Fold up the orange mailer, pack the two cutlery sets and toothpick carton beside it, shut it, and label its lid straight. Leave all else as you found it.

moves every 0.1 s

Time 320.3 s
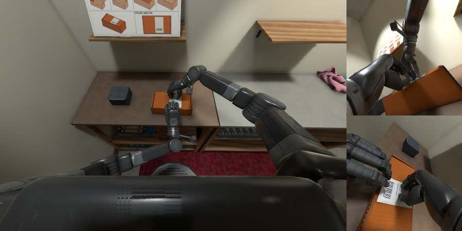C559 R509641367500600501403500525017t515531625i521564625m504563625r488564622l472566610e584586307 L509637347497534594501594466017t515469624i521437625m504438625r487437622l472434609e439627264 E500558

hold
R501505498m500503501 L500499498t500503500i500497500m500497500r500497500l500497500
R501500498 L499498485t500505500i500496500m500495500r500496500l500496500
R501495498 L498498471t500502500i500498500m500497500r500498500l500498500
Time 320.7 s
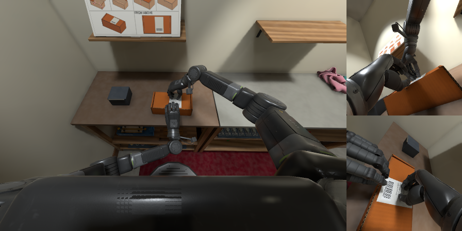C559 R509641366500600500403500525019t515530625i521564625m504564626r488564622l472566610e585586306 L509637343497534594501594466023t515472624i521434625m504434625r487434622l472431609e438627262 E500558

R500489498 L498498463t500506500i500494500m500494500r500494500l500494500e490503481
R499485497t500500499m499500500 L498497464t500506500i500494500m500495500r500494500e491502484
R499489488m500498499 L499497476
R499496478m500498499
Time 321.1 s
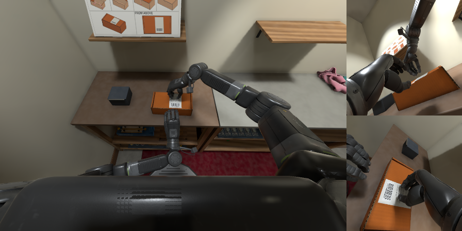C559 R509637363500600500403500525019t515530624i521564625m504564626r488564622l472566610e587584306 L508637332497534594501594466034t515478624i521428625m504429625r487428622l472426609e435628256 E500558

R499500472
R499501474
R499504482
R500509491
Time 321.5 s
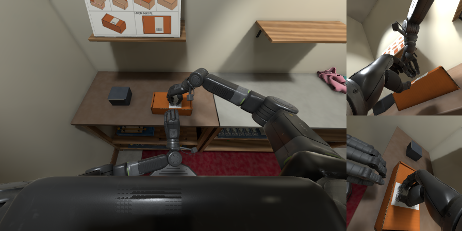C559 R508638355500600500403500525019t515530624i521564625m504563625r488564622l472566610e592586303 L508637332497534594501594466035t515478624i521428625m504429625r487427622l472426609e435628256 E500558

R499512496
R499512498
R499507499
R500503499
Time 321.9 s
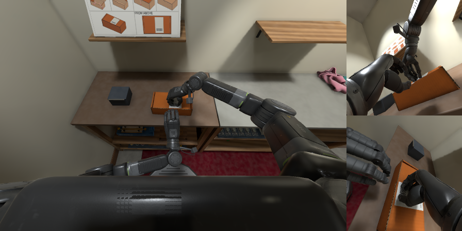C559 R508642354500600500403500525019t515529624i521564625m504563625r488564622l472566610e592588302 L508637332497534594501594466035t515478624i521428625m504429625r487427622l472426609e435628256 E500558

Rt500501500
R500501499
R500494499e502494503
R501486501
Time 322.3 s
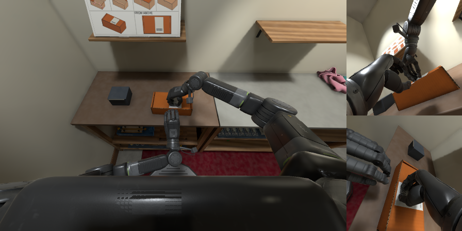C559 R508640354500600500403500525018t515530624i521564625m504563625r488564622l472566610e592587302 L508637332497534594501594466035t515478624i521428625m504429625r487427622l472426609e435628256 E500558

R508475507
R513472512
R511481509
R504492503
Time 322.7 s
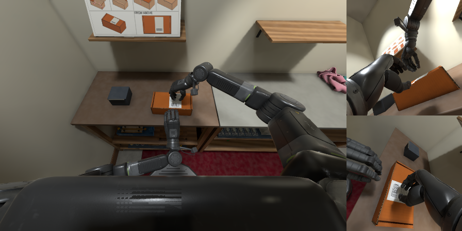C559 R512632357500600500403500525018t515530624i521564625m504563625r488564622l472566610e595583304 L508636332497534594501594466035t515478624i521428625m504429625r487427622l472426609e435628256 E500558

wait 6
R499499499
hold
hold
hold
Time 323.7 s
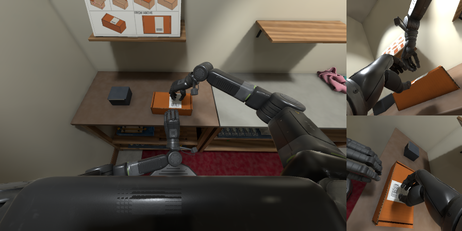C559 R512632357500600500403500525018t515530624i521564625m504563625r488564622l472566610e595582304 L508637332497534594501594466035t515478624i521428625m504429625r487427622l472426609e435628256 E500558

R496504505
R492509510
R490512512
R492512512
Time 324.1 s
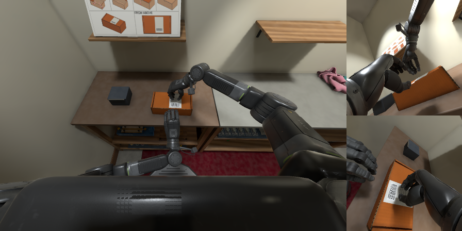C559 R509636361500600500403500525018t515530624i521564625m504563625r488564622l472566610e590584305 L508637332497534594501594466035t515478624i521428625m504429625r487427622l472426609e435628256 E500558

R495512507
R498512502 L500499499
R500512500
R500511499
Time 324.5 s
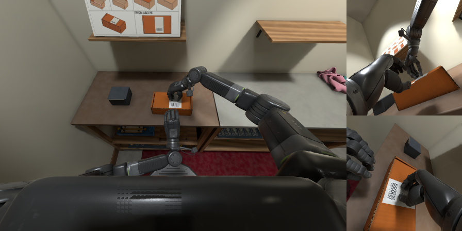C559 R509641363500600500403500525018t515530624i521564625m504563625r488564622l472566610e587586305 L508636332497534594501594466035t515478624i521428625m504429625r487427622l472426609e435628256 E500558

R499507499
R500503499
R500498499
R500493499i500499501m500501501
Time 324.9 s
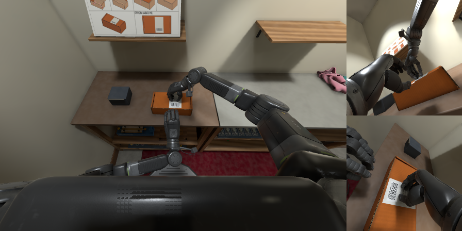C559 R509641363500600500403500525018t515530624i521564625m504563625r488564622l472566610e587586305 L508637332497534594501594466035t515478624i521428625m504429625r487427622l472426609e435628256 E500558

R500488499
R500486503
R501490518i500500499
R501496532
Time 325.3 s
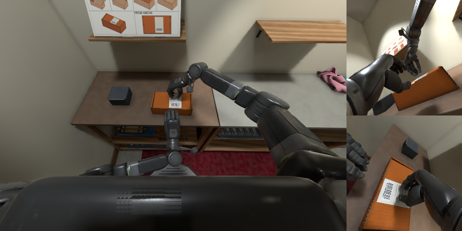C559 R509637368500600500403500525018t515530624i521563625m504564626r488564622l472566610e586584307 L508636332497534594501594466035t515478624i521428625m504429625r487427622l472426609e435628256 E500558

R500504526
R499509512
R500512502
R500511499
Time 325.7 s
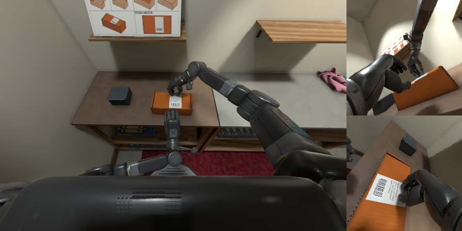C559 R509641373500600500403500525018t515530624i521563625m504563625r488564622l472566610e579584308 L508637332497534594501594466035t515478624i521428625m504429625r487427622l472426609e435628255 E500558

R500506499
hold
R501505499
R501503499
R502494499e504494502
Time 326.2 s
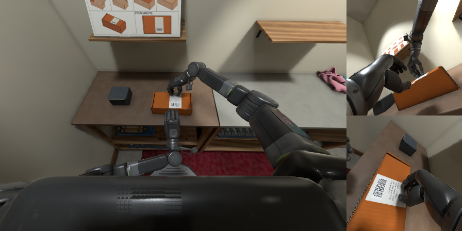C559 R509641373500600500403500525017t515530624i521563625m504563625r488564622l472566610e579585309 L508636332497534594501594466035t515478624i521428625m504429625r487427622l472426609e435628256 E500558

R502486499t500500501m500502501
R500485499m500501500
R499492498
hold
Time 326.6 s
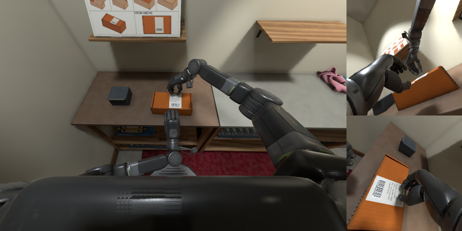C559 R509637373500600500403500525018t515530625i521563625m504564626r488564622l472566610e580582309 L508637332497534594501594466035t515478624i521428625m504429625r487427622l472426609e435628256 E500558

Rm500499500
hold
R507492497500501500500t500498500i500502501m500501500r500502500l500502500 L490496499499502500500t500503500i500497500m500496500r500497500l500496500
R520478491500502501500t500498499i500502500 L471491499496505500500
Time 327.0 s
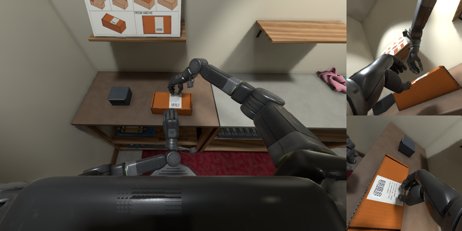C559 R511635372500600500403500526020t515529625i521564626m504564625r487565622l472567610e582582309 L505636332499535593500594465038t515480624i521426625m504426625r487426622l472424609e433628255 E500558

R534474485501505502500t500496499i500504500m500504500r500504500l500504500 L457486498494507500500t500505500i500496500m500495500r500496500l500495500
R543482478502509504500t500493500i500507500m500507500r500506500l500506500 L453484498494508501500t500505500i500495500m500496500r500495500l500496500e439477496
R549492474502512505500t500496500i500504500m500504500r500503500l500503500 L452484498494508501500m500496500l500496500e439471498
R552495473502513505500t500493500i500507500m500507500r500507500l500507500 L452484499493508501500t501505500i500495500m500495500r500495500l500495500e441465497
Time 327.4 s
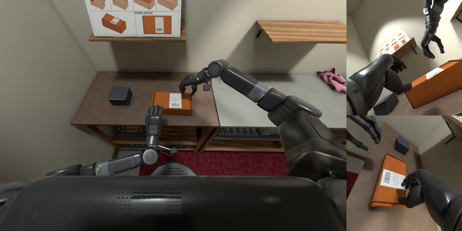C559 R529629363495600504408494539031t515524624i521570625m504570626r487570622l472572610e603581299 L486630331509544589495590456049t514485624i521421625m504421625r487420622l472418610e409619254 E500558

R551496473502513505500t500496500i500503500m500503500r500504500l500503500 L453485499493508501500e444461495
R550495474502513505500t500492500i500508500m500508500r500508500l500508499 L453484499494508500500t500507500i500494500m500494500r500494500l501495500e447455494
R549496474502513505500t500497500i500503500m500503500r500503500l500503499 L453485499494507500500t500504500i500496500m501497500r500496500e451450493
R550495474502513505500t500493500i500507500m500507500r500507500l500507500 L452484500494507501500t500507500i500493500m501493500r500493500l500495499
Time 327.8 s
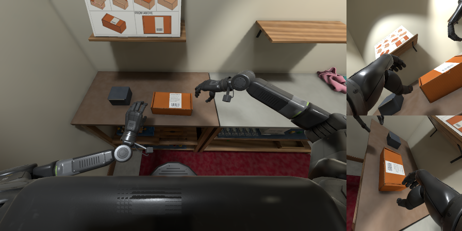C559 R549627353489599509418486555045t515517624i521577625m504577626r487577622l472580609e624579281 L467625331518553583489585448061t515491624i521415625m504415625r487414622l473412609e387601252 E500558

R539497479501510504500t500489500i500510500m500510500r500511500l500510500 L463488500495506501500m500495500
R520498490t500488500i500511500m500512500r500511500l500511499 L481494499l500497499
Rr500507500
hold
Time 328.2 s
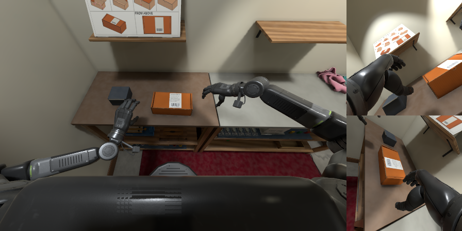C559 R557626349486599511422483560069t514505624i521588626m504589626r487589622l472591608e631576270 L460622331521556580486583446070t515496624i521411625m504411625r487410622l473409608e378589250 E500558

Rl500500501
R500500500500500500500
hold
Rl500501500
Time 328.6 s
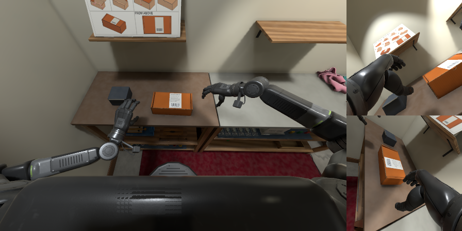C559 R557626349486599510422483560070t514504624i521589625m504590626r487589622l473590609e631576270 L460623331521556580486583446070t515496624i521411625m504411625r487410622l473408608e378589250 E500558

R500499500
hold
hold
hold
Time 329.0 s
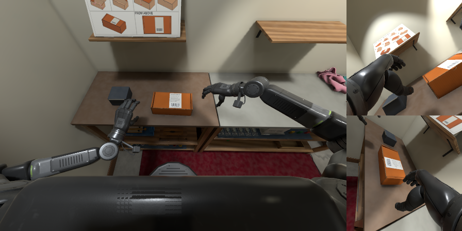C559 R557626349486599510422483560070t514504624i521589625m504590626r487589622l472592608e631576270 L460623331521556580486583446070t515496624i521411625m504411625r487410622l473408608e379589250 E500558

hold
hold
hold
hold
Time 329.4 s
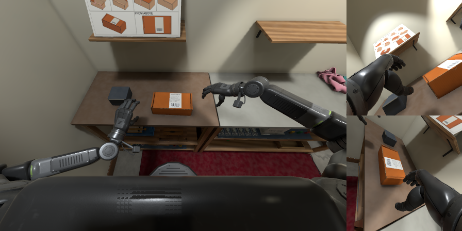C559 R557626349486599510422483560070t514504624i521589625m504590626r487589622l472592608e631576270 L460623331521556580486583446070t515496624i521411625m504411625r487410622l473408608e379589250 E500558

done
